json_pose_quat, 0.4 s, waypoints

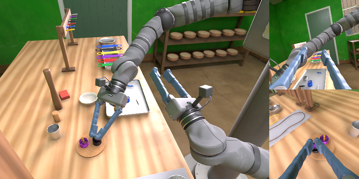R 744 -35 844, 57 59 -58, 71 -70 -1, 4. L 505 -78 1013, 7 -97 25, -92 -15 -35, 43. Camera 747 346 1308, -27 -76 -60, -95 32 2
{"right": {"position": [0.744, -0.035, 0.844], "rotation": [0.180, -0.819, -0.343, -0.423], "gripper": 0.004}, "left": {"position": [0.505, -0.078, 1.013], "rotation": [0.423, 0.364, -0.495, 0.666], "gripper": 0.043}}

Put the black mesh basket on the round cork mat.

{"right": {"rotation": [0.180, -0.820, -0.342, -0.422], "gripper": 0.020}}
